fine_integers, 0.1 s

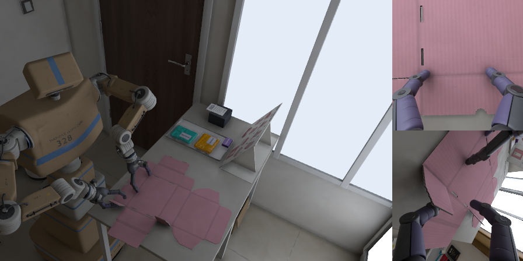R 414 -92 67, 48 56 -68, 44 52 73, 45, tips 0 -31 146, 0 30 147. L 416 90 18, 42 4 -91, 8 -100 -1, 100, tips 0 58 145, 0 -58 146. Base. Camera 1019 -741 1297, -29 69 -66, 88 47 10
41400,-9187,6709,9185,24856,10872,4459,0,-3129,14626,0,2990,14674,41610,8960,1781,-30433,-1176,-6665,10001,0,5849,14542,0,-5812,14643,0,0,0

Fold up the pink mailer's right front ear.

41206,-6488,8181,9195,24876,10858,4369,0,-3027,14605,0,3040,14681,41489,8688,566,-30502,-1257,-6480,8503,0,5949,14642,0,-4208,14842,-1,-2,-1
